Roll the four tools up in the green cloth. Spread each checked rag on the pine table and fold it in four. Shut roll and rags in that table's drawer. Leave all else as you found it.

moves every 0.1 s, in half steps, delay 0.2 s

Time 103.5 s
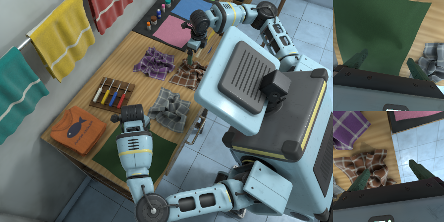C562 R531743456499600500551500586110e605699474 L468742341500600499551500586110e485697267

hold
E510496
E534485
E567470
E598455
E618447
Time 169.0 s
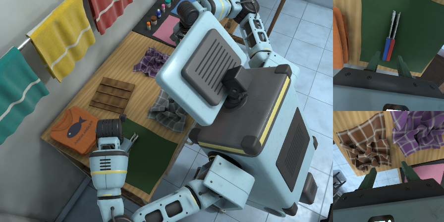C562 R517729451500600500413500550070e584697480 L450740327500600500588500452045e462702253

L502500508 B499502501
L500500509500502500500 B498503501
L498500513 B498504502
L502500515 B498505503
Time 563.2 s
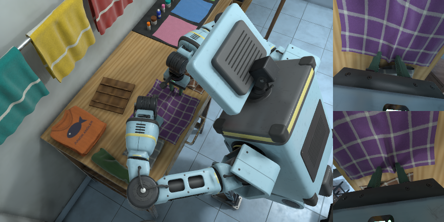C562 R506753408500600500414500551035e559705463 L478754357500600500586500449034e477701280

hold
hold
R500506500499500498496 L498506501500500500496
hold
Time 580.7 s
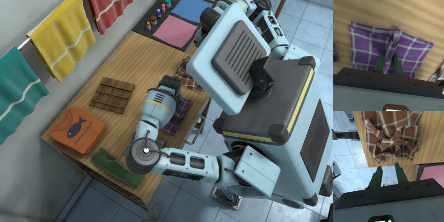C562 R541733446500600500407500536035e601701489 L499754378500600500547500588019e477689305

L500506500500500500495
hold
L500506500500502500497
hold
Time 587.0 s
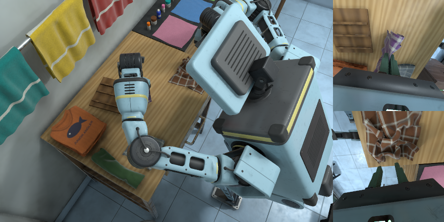C562 R541733446500600500407500536035e601701489 L465725382500600499588500452004e478688308

hold
hold
L510500494
L524500486
L543500475502502499500e499496466
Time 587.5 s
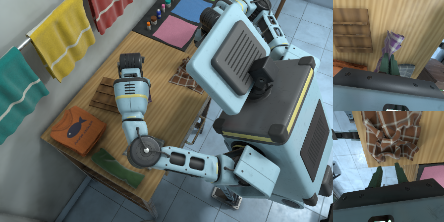C562 R541733446500600500407500536035e601701489 L466725381500600499588499452004e478688308

L559502466e500494456
L571504458500502500500e500496453
L577504453e501498455
L582502450e503496459
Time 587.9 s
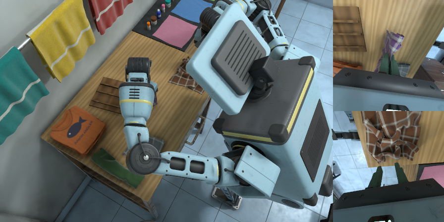C562 R541733446500600500407500536035e601701489 L476725376500600500587500451004e478687299

L581502452499502498500e504494460
L574502456
L565502461499502498500
L548502472
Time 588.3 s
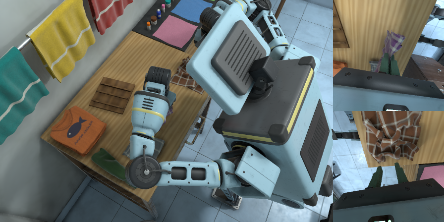C562 R541733446500600500407500536035e601701489 L495726364500600500587500450004e479686290

L531500482
L516500491500502500500
hold
hold
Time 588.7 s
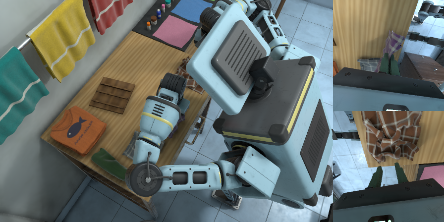C562 R541733446500600500407500536035e601701489 L503726359500600500586500449004e479686288

hold
hold
hold
L488516507497500495500
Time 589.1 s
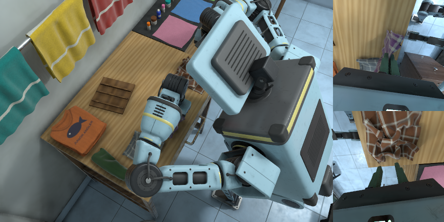C562 R541733446500600500407500536035e601701489 L503726359500600500586500449004e479686288

L476530514494500490500
L467534519491500484500
L465532523490500483500
L460532526490500483500e491522528
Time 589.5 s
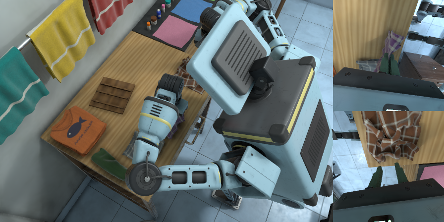C562 R541733446500600500407500536035e601701489 L499731362507600496586492449004e477690291

L455532526490500483500e494518536
L452536528490500483500e493524539
L452540528490500483500e494526545
L453540527489500481500
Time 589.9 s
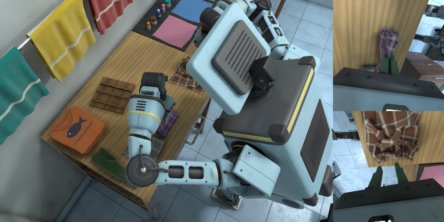C562 R541733446500600500407500536035e601701489 L489739368521597488583476450004e476695298

L455538526489500481500
L460536523487500482500e502516555
L467532522487500482500e506506554
L472528519490500483500e508502553
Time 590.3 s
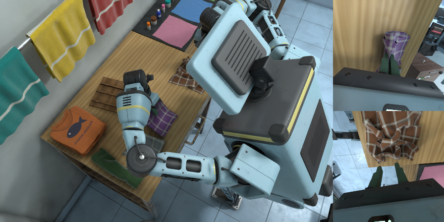C562 R541733446500600500407500536035e601701489 L480746373534592480579461453004e475700310

L476526514490502483500e510506552
L484514509494500490500e508502533
hold
hold
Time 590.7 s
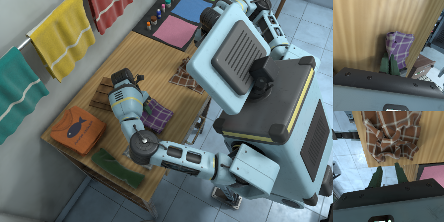C562 R541733446500600500407500536035e601701489 L474752377546585473573447457004e477701320

hold
hold
L505498497501500502510
L510496494502500503520
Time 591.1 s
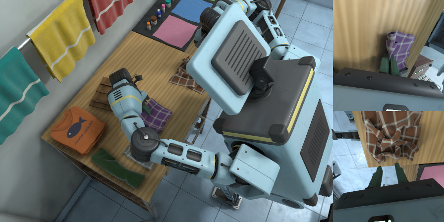C562 R541733446500600500407500536035e601701489 L474752377546585473573447457004e477701320

L512492493502500503500
L509490495502500503500
L493490504504500507500
L474490515505500509500
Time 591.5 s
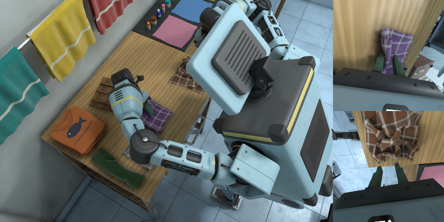C562 R541733446500600500407500536035e601701489 L476751376544586474574449456024e476700317

L459488524506500510500
L450488529506500510503
L453486527506500510500e510490533
L467484522507500512500e508484521
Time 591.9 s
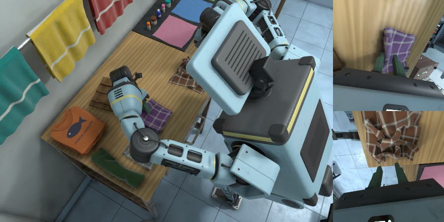C562 R541733446500600500407500536035e601701489 L468748380537590478578457454027e478698321

L486478515509500516500e503478494
Re504492500 L503474512512500521503e501472474
L514468512513500522500e500466468
L521460516513500522500
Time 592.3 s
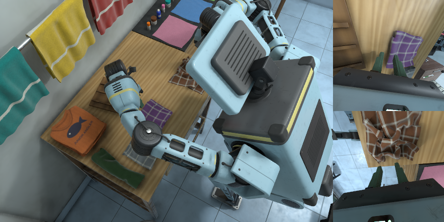C562 R541733446500600500407500536035e601700489 L464744384528595483581467452030e479694321

L523460519512500521500
L523466519512500521504
L516472516514500520500
L509482511514500520500
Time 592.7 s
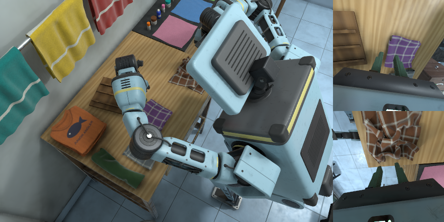C562 R541733446500600500407500536035e602699488 L468736388512599493585486449034e480687316

L504492507507500512500
hold
hold
hold
